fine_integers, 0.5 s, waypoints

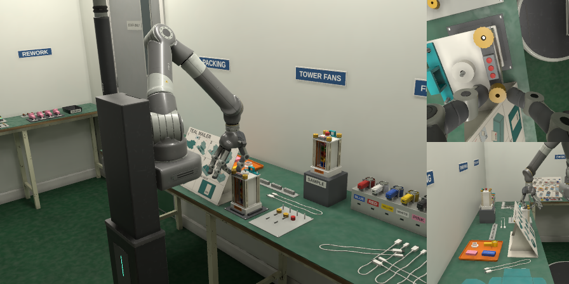R 427 56 197, 0 0 -100, -97 26 0, 22, tips 0 -24 176, 30 103 174, 0 21 178, -30 98 175. Base. Camera -709 -1259 881, 59 75 -31, 78 -63 -4
42703,5645,19737,-19105,24929,-4,2161,0,-2375,17595,3034,10282,17353,0,2116,17765,-3034,9778,17466,0,0,0

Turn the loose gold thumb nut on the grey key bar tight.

42691,5717,19758,-28727,12716,-5,2361,0,-2454,17599,3034,12151,16045,0,2183,17764,-3034,11883,16202,-16,0,-3
